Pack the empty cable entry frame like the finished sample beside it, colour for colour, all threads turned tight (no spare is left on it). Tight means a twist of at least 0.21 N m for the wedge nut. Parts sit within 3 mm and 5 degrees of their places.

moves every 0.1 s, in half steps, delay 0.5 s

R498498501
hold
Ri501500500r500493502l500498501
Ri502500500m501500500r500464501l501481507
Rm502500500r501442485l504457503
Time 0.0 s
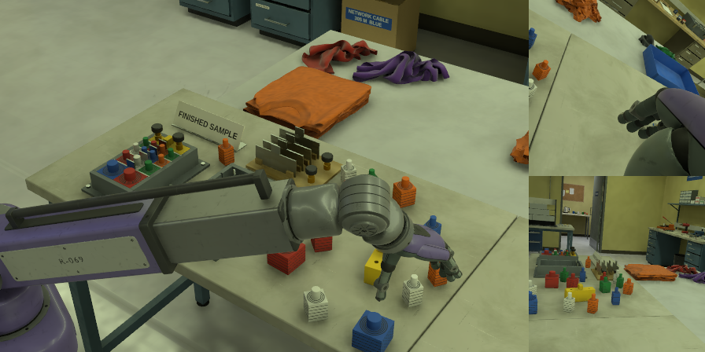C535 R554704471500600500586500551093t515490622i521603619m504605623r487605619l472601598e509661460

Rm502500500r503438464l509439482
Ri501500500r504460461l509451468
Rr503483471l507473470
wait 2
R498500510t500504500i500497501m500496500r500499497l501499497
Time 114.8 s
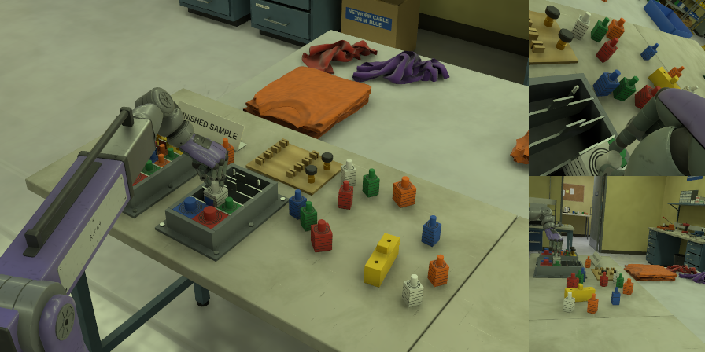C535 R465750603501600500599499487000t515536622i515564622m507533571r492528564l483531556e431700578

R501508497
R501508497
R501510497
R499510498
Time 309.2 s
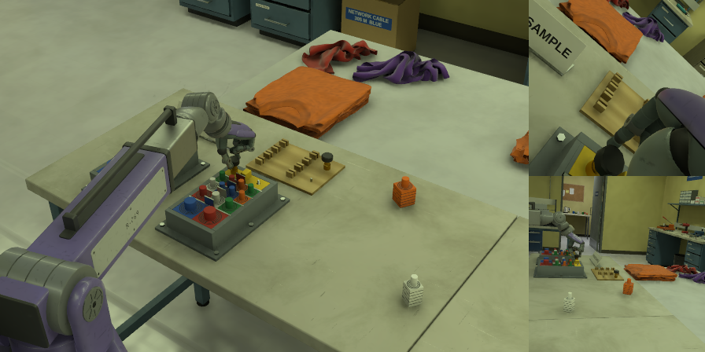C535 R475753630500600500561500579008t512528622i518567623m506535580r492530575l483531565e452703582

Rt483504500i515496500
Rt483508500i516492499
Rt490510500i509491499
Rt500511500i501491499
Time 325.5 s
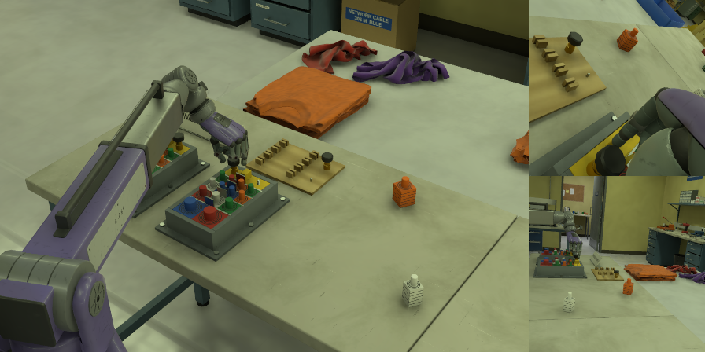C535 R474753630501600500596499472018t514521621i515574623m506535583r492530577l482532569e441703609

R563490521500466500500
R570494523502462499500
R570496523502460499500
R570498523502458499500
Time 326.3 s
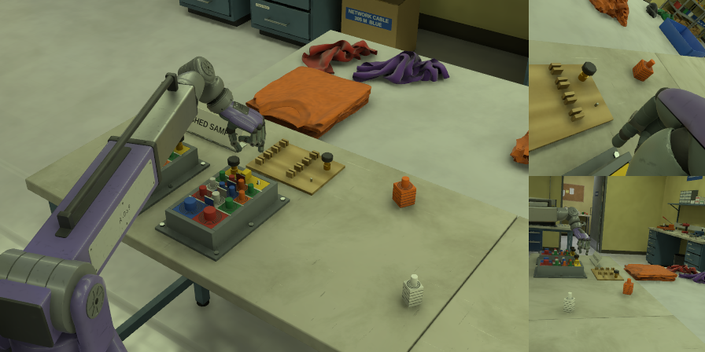C535 R487747634500600499600500495019t514521621i515574623m507536586r492531578l482532570e451698608

R570498523500460500500
R570498523501460502500
R568498523503460501500
R570496523502460499500
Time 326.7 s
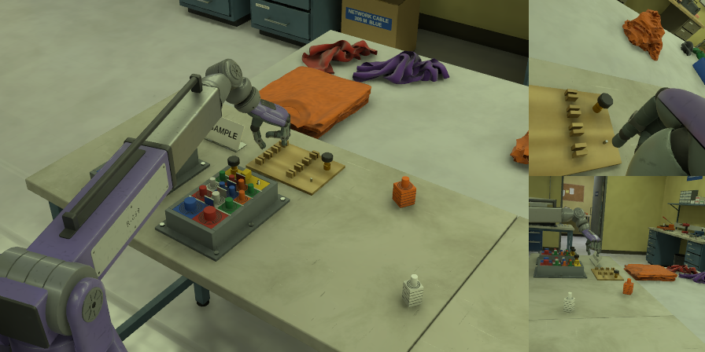C535 R501747640500600500597500523019t514521621i515574623m507536586r492531578l482532570e465698606

R568496523502460499500
R565506520502462499500
R546528516503468501500
R525546507503476501500
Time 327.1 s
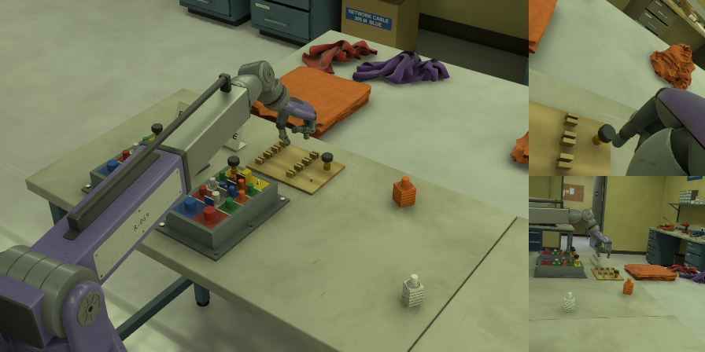C535 R515747645500600499587501550019t514521621i515574623m507536586r492531578l482532570e481698605

R511550500
R503538497500496500500
R498518496
hold
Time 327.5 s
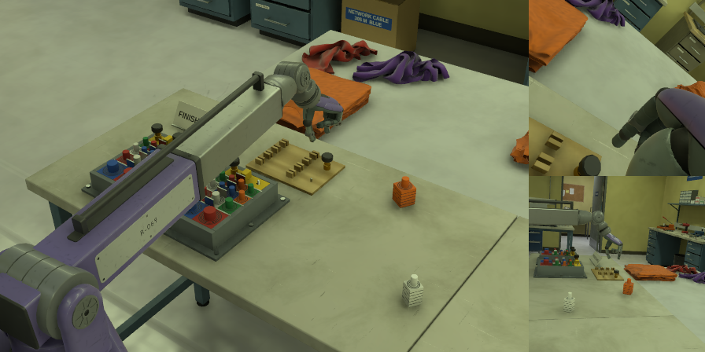C535 R529747650500600499570500572019t514521621i515574623m507536586r492531578l482532570e499698606

hold
hold
hold
hold
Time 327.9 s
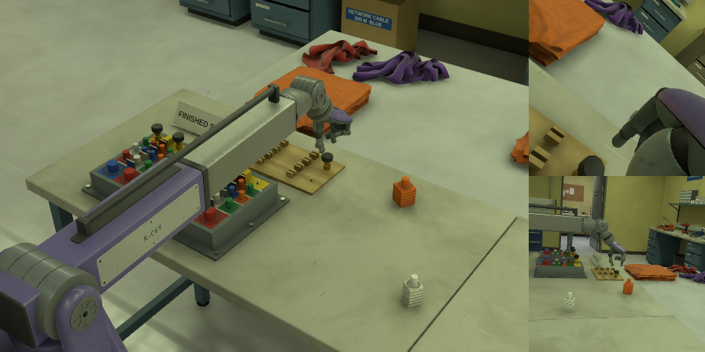C535 R533757651499600500562500579019t514521621i515574623m507536586r492531578l482532570e505706605

R499496498
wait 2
R498506496502500499500
R498516496
R498524496
R499526498500498500500
R499526498
R499522498
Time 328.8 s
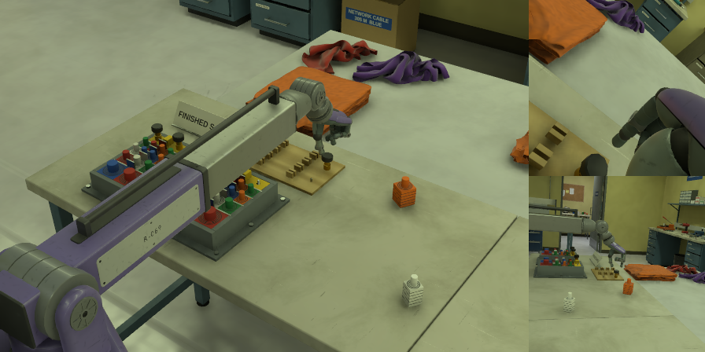C535 R533757651499600500562501579019t514521621i515574623m507536586r492531578l482532570e504706606

hold
R498502496
hold
hold
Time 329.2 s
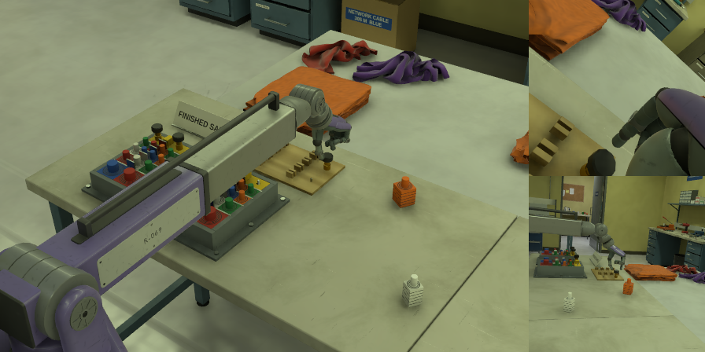C535 R532762651500600500561500579019t514521621i515574623m507536586r492531578l482532570e504711605

hold
Rt501503500i500498500
Rt501504500i500496500
hold
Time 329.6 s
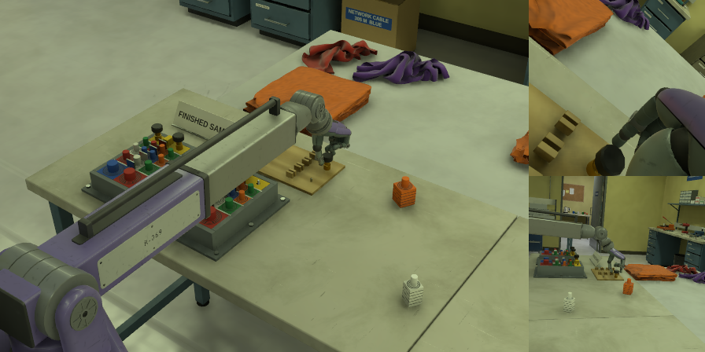C535 R532765651500600500561500579019t514521621i515574623m507536586r492531578l482532570e504714605

Rt500503500i500497500
Rt500503501i500496500
Ri500496500
Rt500504500i500501500
Rt500501500i500499500
R499498498t500505498i500493499m500500499r500500499l501500500
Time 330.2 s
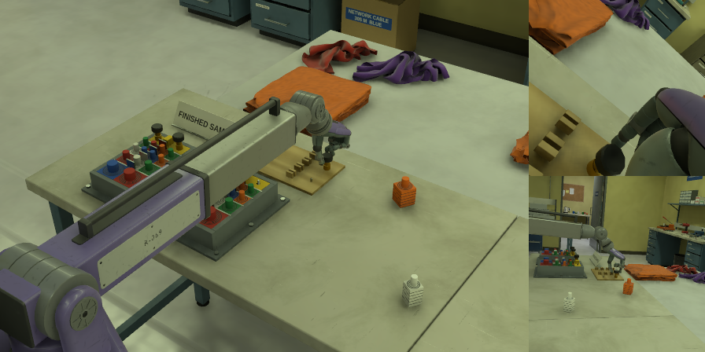C535 R532765651500600500561500579014t515524621i515571623m507536586r492531578l482532570e504714605

Rt500509497i501487498m500498496r500499496l501499496
Rl502499496
Rt501509498m500498496r500499496
R498488496m500498496r500499496l502500496
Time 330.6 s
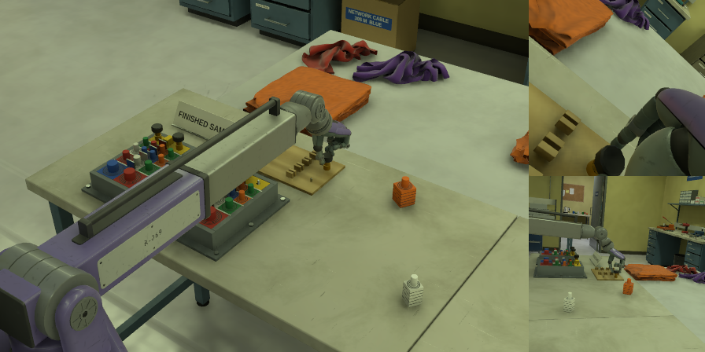C535 R532765651500600500561500579011t515526622i515569623m507536586r492531578l482532570e504714605

R498474496m500498496r500499496l501499496
R496452495m500499496r500499496
R492428492m500499496r500499496l501499496
R479418481m500499496r500499496
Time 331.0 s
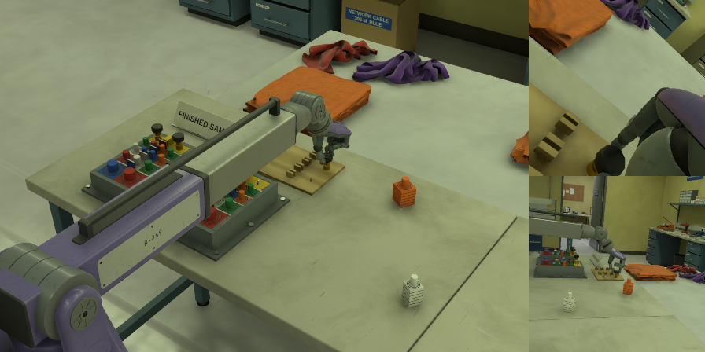C535 R532765651500600500561500579009t515527622i515568623m507534583r492531575l482531567e504714605

R457422466m500499496r500499496l501500497
R435442449m500499496r500499496
R422468437
R418488433m500500497r500500497l500501499
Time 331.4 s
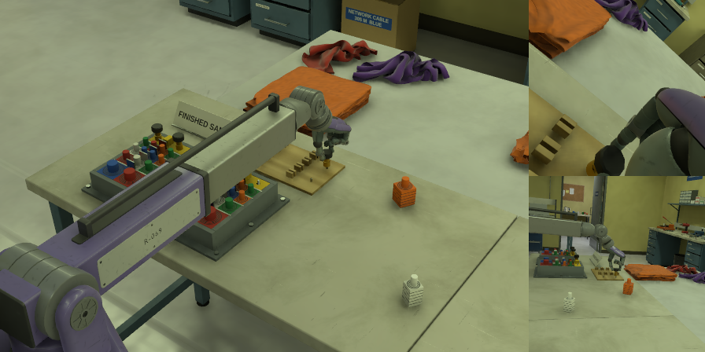C535 R532761651500600500561500579008t515527622i515567623m507533579r492529572l483530563e504710605

R415496432500500500500
R413498432
R415498432m500501498r499500497
R418498434
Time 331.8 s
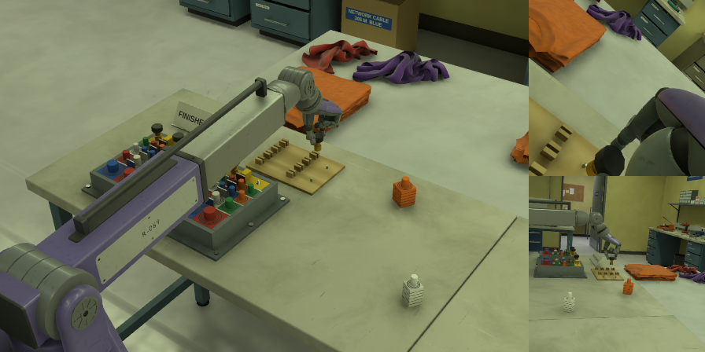C535 R524747645500600500561500579007t515527622i515567623m507532574r492528568l484530559e496697599

R422500437
R440506449
R463518470
R485520485
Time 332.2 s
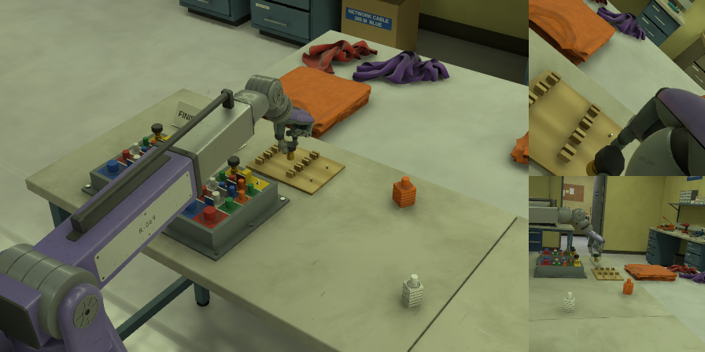C535 R507745632500600501561499579007t515527622i515567623m507532572r492528566l483531557e480697585

R496510495
R499500498
hold
hold
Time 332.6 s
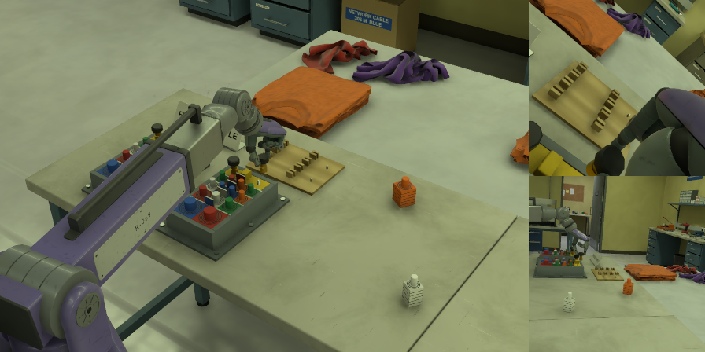C535 R491746620501600501561499579008t515527622i515567623m507533570r492528565l483531557e466697573

hold
hold
R501498497
hold
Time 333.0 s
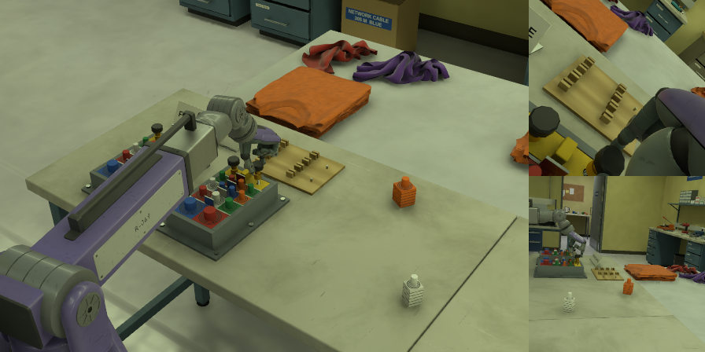C535 R489749618500600500561500579008t515527622i515567623m507533570r492528565l483531557e464700571

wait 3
R502500499496500502500
R504502500497500503500
R503506501
R501508497
R498510496
R501510497
R501510497
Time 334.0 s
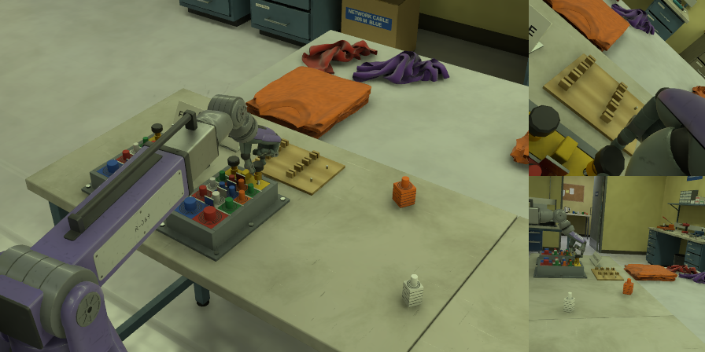C535 R490749618499600499561501579008t515527622i515567623m507533570r492528565l483531557e464699572

R501508497
hold
R499496498
hold
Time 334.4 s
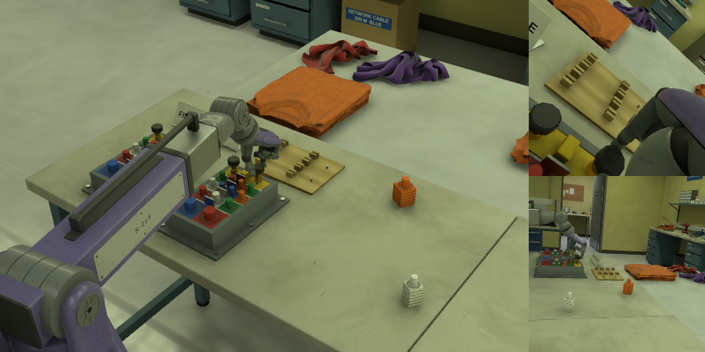C535 R490751619499600499561502579008t515527622i515567623m507533570r492528565l483531557e465701572

R501498497
hold
hold
hold
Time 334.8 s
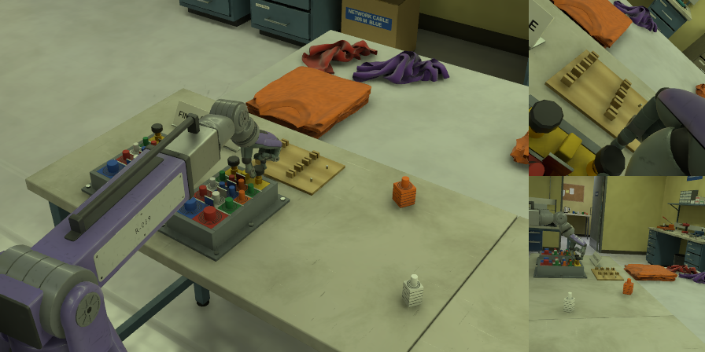C535 R490752619499600499561502579008t515527622i515567623m507533570r492528565l483531557e465702572

Rt501504499i501496499m500500502r500500502l500500502
Rt500496500i500504500m500501503r500500503l500500503
Rt498495500i502505500m500501504r500501504l500500504
Rt492497500i507503500m500501504r500501504
R499498498t486502500i513498500m500501504r500501503l500500503
Rt483507500i515493500r500500503
Rt489509500i511491500m500500503l500501502
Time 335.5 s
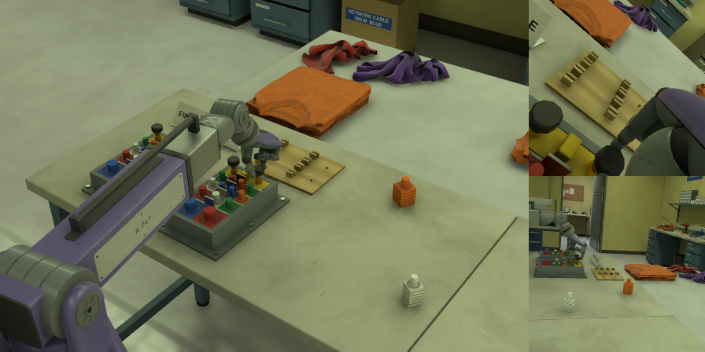C535 R490752619499600499561502579009t515527622i515568623m507533571r492528566l483531558e465702572

Rt497510500i503491499r500500502l500501502
Rt505511499i496489498m500500502
Rt508511499i493489498r500501501
Rt509507499i494492498r500501501l500500501
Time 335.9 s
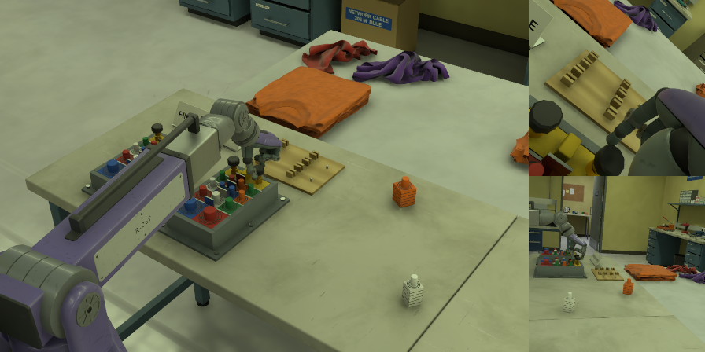C535 R490752619499600499561502579013t505524622i525570623m507534576r492529571l483531561e465702572

Rt509506499m499500501
Rt510505499i495493499
Rt511505498i494494498r500500501l500500501
Rt512506498i493494498m500501501
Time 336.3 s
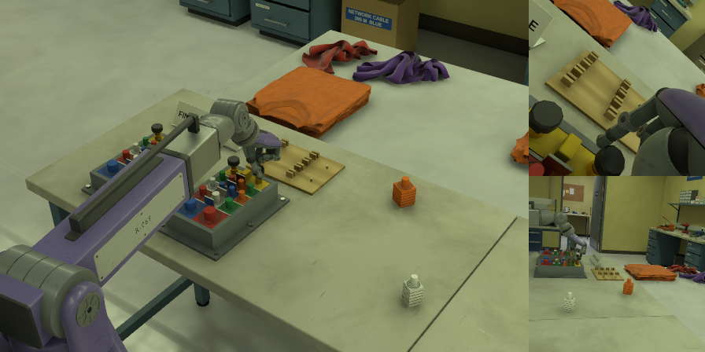C535 R490752619499600499561502579000t499534622i531561622m507534578r492529573l483532563e465702572

Rt513507498i492494498
Rt512508497i492493498
Rt511509497i493491498
Rt509510497
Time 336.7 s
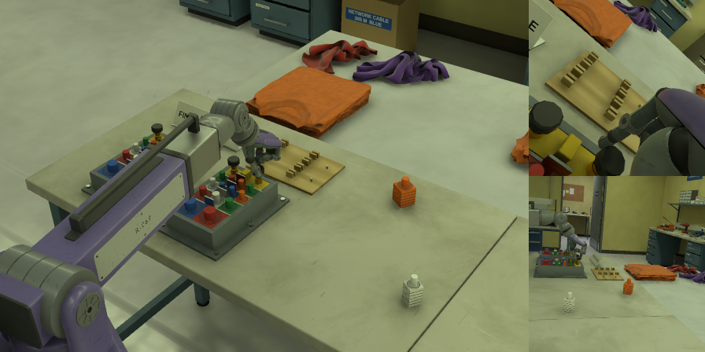C535 R490752619499600499561502579001t501532622i528561623m506534579r492530574l483532564e465702572

Rt504499500i497501500
Rt502496499i499504500
Rt501496499i500505500
Rt496497500i505503500
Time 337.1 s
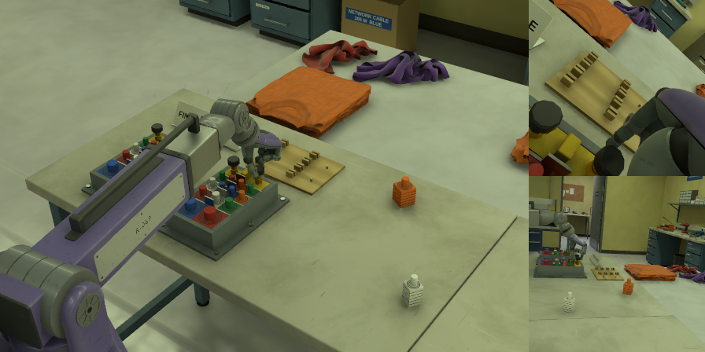C535 R490752619499600499561502579008t510528623i519567623m506535580r492530575l482532565e465702572

Rt488501500i511499500
Rt484506500i515495500
Rt486508500i514492500
Rt494509500i507492499
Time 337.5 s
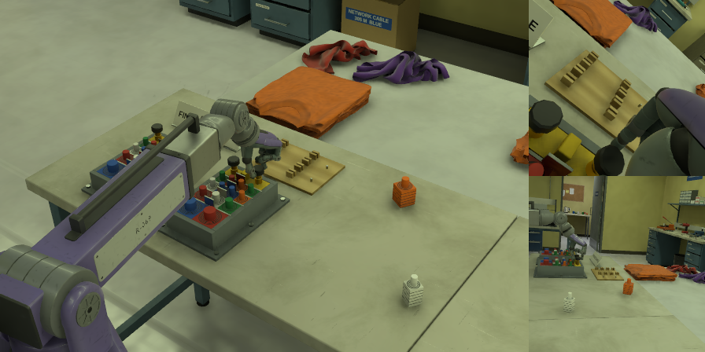C535 R490752619499600499561502579012t515525622i515569623m506535580r492530575l482532565e465702572

Rt502510499i498490498
Rt508512499i494489498
Rt510507499i494491498
Ri495493499
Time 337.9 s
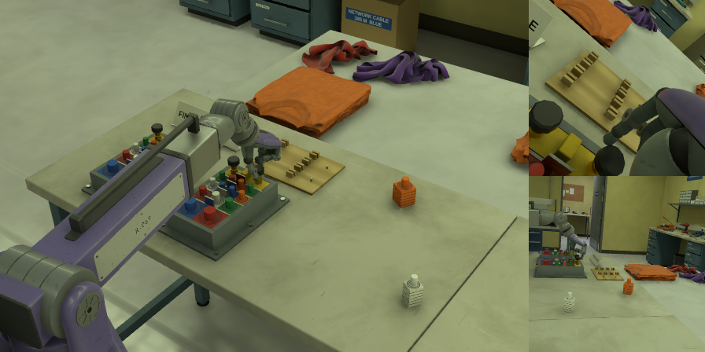C535 R490752619499600499561502579010t502526622i528568623m506535580r492530575l482532565e465702572

Rt509505499i494493498
Rt510505498i493493498
Rt511505498i493493498
Rt512506498i492493498
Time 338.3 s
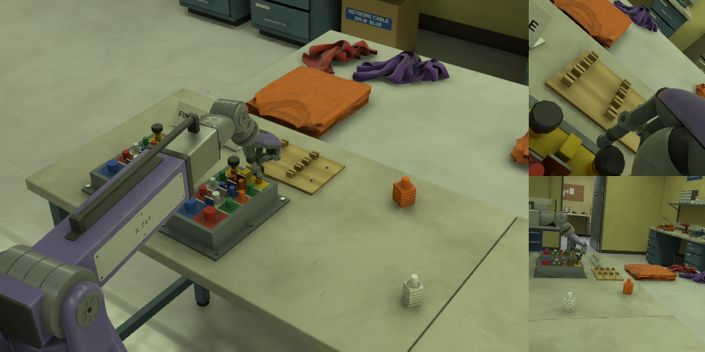C535 R490752619499600499561502579000t500534622i531561622m506535580r492530575l482532565e465702572

Rt512507498i492492498
Rt511509497i493491498
Rt510510497i495490498
Rt505499500i497500500
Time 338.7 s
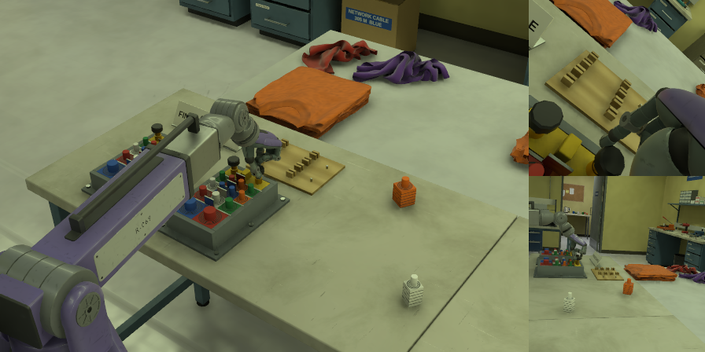C535 R490752619499600499561502579003t503531622i527563623m506535580r492530575l482532565e465702572

Rt503497500i499503500
Rt502496499i500505500
Rt498497499i502504500
Rt491499500i508501500
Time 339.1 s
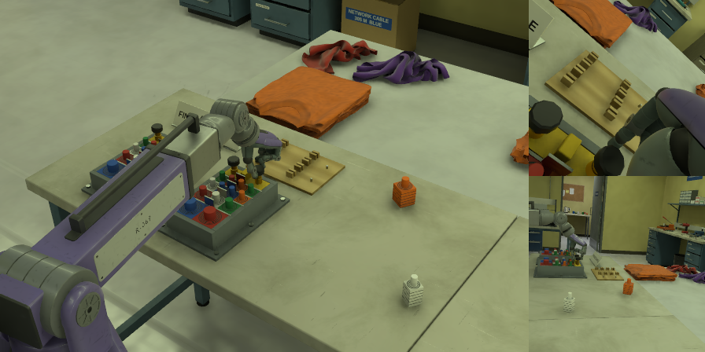C535 R490752619499600499561502579009t512528623i517567623m506535580r492530575l482532565e465702572

Rt485504500i514496500
Rt484508500i515492499
Rt490509500i510492499
Rt499510500i502491499
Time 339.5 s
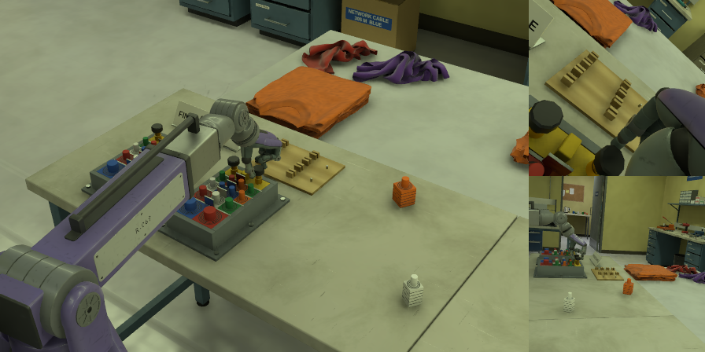C535 R490752619499600499561502579014t515524622i515570623m506535580r492530575l482532565e465702572

Rt506511499i495490498
Rt509511499i493489498
Rt509506499i494492498
Rt509505499i495493498
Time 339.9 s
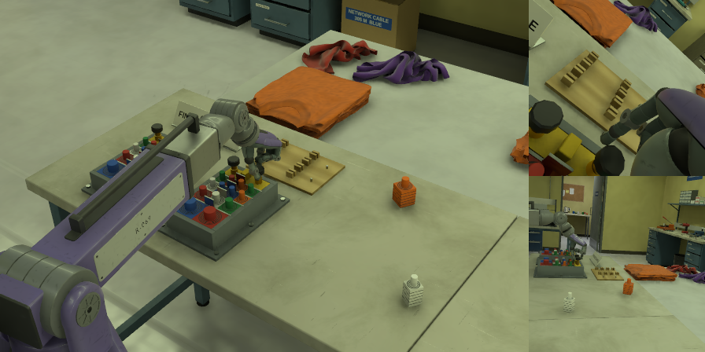C535 R490752619499600499561502579008t499528622i531566623m506535580r492530575l482532565e465702572

Rt510504499i494493499
Rt510505498i493494498m500500501
Rt512506498i493494498
Rt513507497i493493498
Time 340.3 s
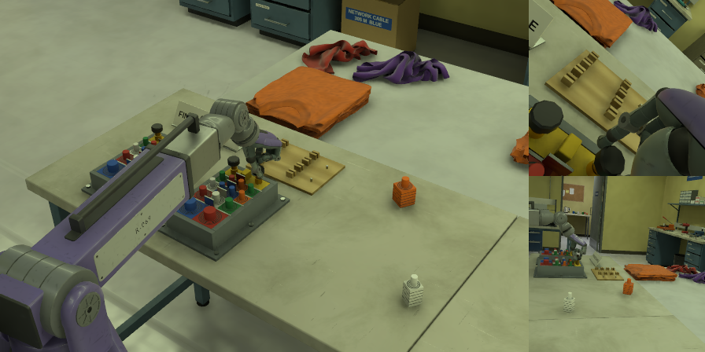C535 R490752619499600499561502579000t500534622i530561622m506535580r492530575l482532565e465702572

Rt512509497i493492498
Rt511510497i494491498
hold
Rt503498500i497502500
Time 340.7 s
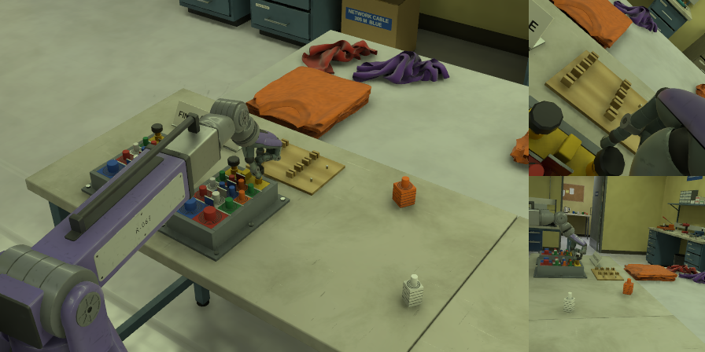C535 R490752619499600499561502579004t503530622i526563623m506535580r492530575l482532565e465702572

Rt502496499i499505500
Rt500496499i500505500
Rt494498500i506502500
Rt487502500i512498500
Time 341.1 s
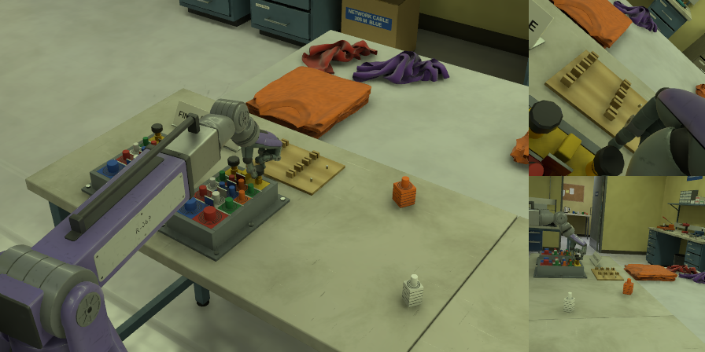C535 R490752619499600499561501579009t513527623i517567623m506535581r492530575l482532565e465702572

Rt484506500i516494500
Rt487509500i512492500
Rt495509500i504492499
Rt504511499i497490498
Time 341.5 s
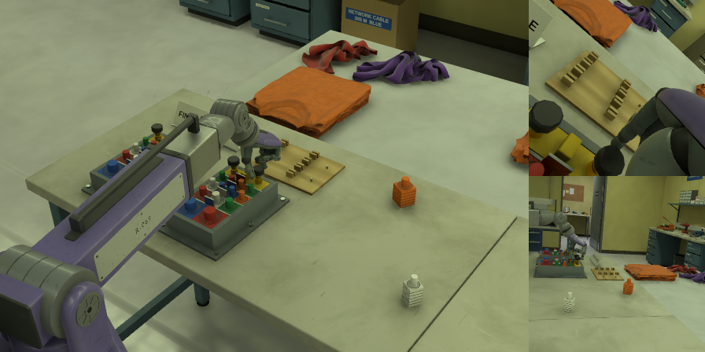C535 R490752619499600499561502579015t515523622i516571623m506535581r492530575l482532565e465702572

Rt509511499i494489498
Rt509507499
Rt509505499i495492498
Rt509505499i494493499
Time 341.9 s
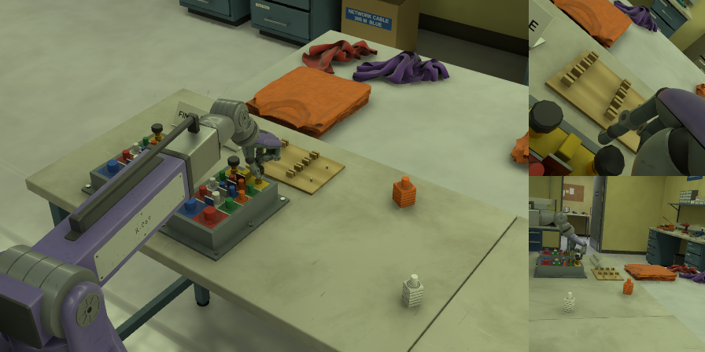C535 R490752619499600499561502579006t498529622i532565623m506535581r492530575l482532565e465702572

Rt511505498i493494498
Rt512505498i493494498
Rt513506498i493493498
Rt513508498i493493498
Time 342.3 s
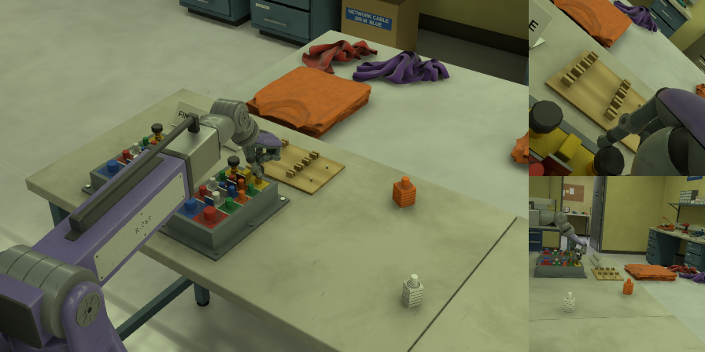C535 R490752619499600499561502579000t500534622i530561622m506536581r492530575l482532565e465702572

Rt511509497i493491498
Rt510510497i495490498
Rt504499499i496501499
Rt502496499i498504500
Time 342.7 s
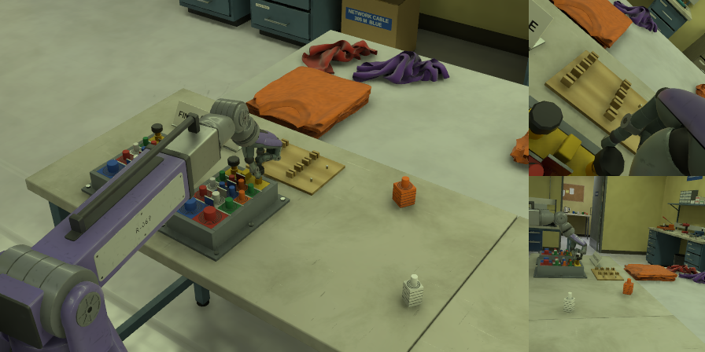C535 R490752619499600499561502579005t505530622i525564623m506536581r492530575l482532565e465702572

Rt501496499i499505500
Rt497497500i504503500
Rt490500500i510500500
Rt484505500i515495499
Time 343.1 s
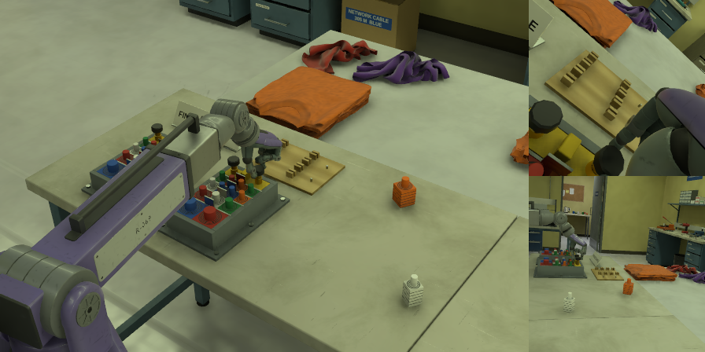C535 R490752619499600499561502579009t514527623i516567623m506536581r492530575l482532565e465702572

Rt485508500i515493499
Rt492509500i508492499
Rt501510500i500491499
Rt507511499i494489498
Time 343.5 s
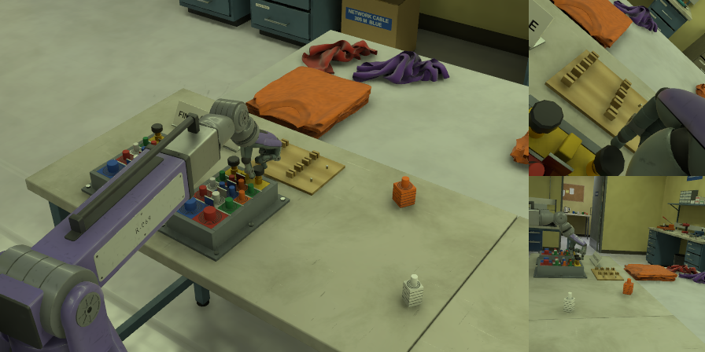C535 R490752619499600499561502579015t513523622i517571623m506536581r492530575l482532565e465702572

Rt508511499i493489498
Rt509506500i495492499
Rt509505499i494493498
R501500497t511505498i494494498
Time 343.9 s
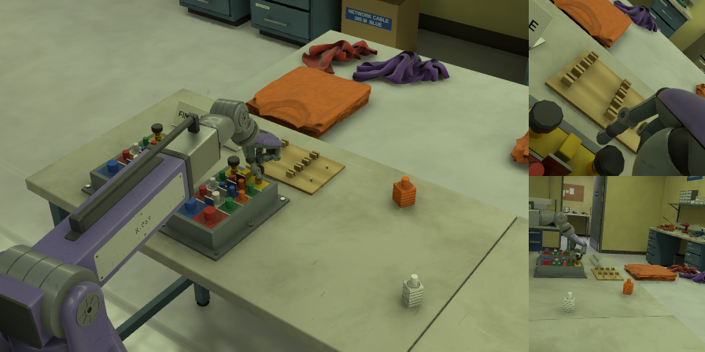C535 R490752619499600499561502579004t497531622i533563622m506536581r492530575l482532565e465702572

Rt511505498i492494498
Rt512506498i493493498
Rt512507497i493492498
Rt511509497i493491498
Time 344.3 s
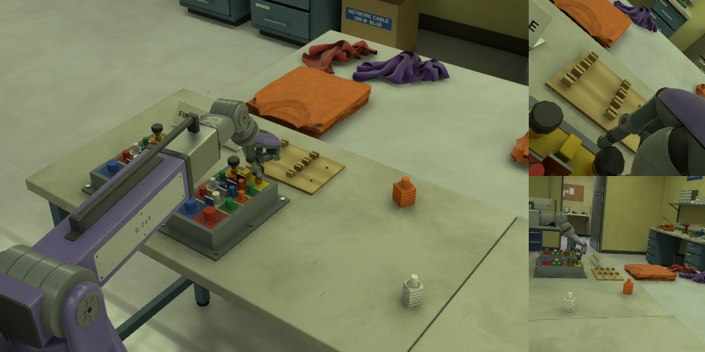C535 R490752619499600499561502579000t500534623i530561622m506536581r492530575l482532565e465702572

Rt510510497
Rt508511497
Rt503498500i498503500
Rt502495499i499505500
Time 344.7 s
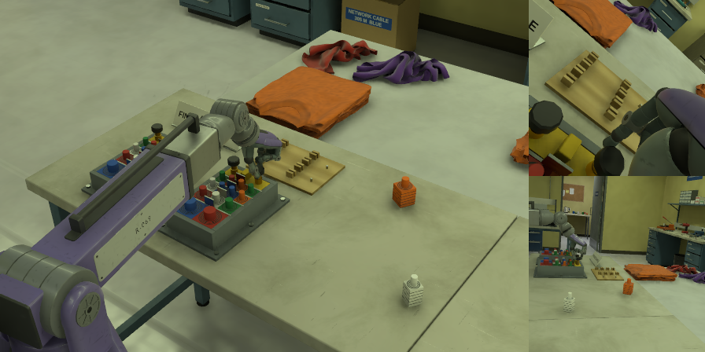C535 R490752619499600499561502579006t507529623i523565623m506536581r492530575l482532565e465702572

Rt499496499i501505500
Rt493498500i507502500
Rt486503500i513497500
Rt483507500i515493500
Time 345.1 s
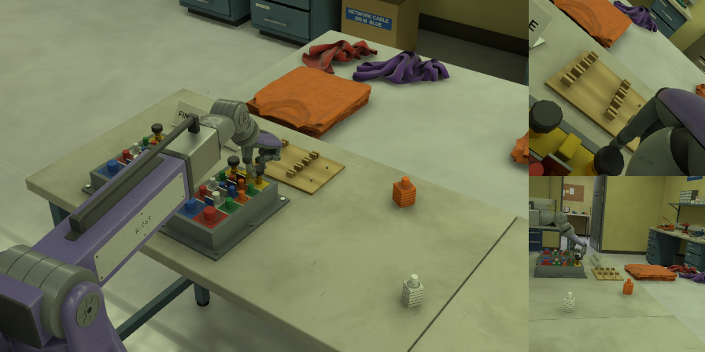C535 R490752619499600499561502579009t514527623i516567623m506536581r492530575l482532565e465702572

Rt488509500i510492500
Rt497510500i503491499
Rt505511499i496489498
Rt509511499i494489498
